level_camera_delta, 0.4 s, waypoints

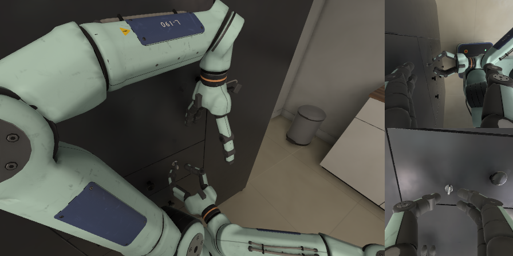R -43 585 412, -53 0 85, -85 0 -53, 37, tips 0 -30 177, 15 29 178, -15 30 178. L 48 366 381, 0 100 0, 54 0 -84, 152, tips 0 92 177, 15 -91 178, -15 -91 178. Camera 701, 0 66 75, 100 0 0

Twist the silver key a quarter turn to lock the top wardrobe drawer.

R491500515500500500487t500508500i500493500m500494500
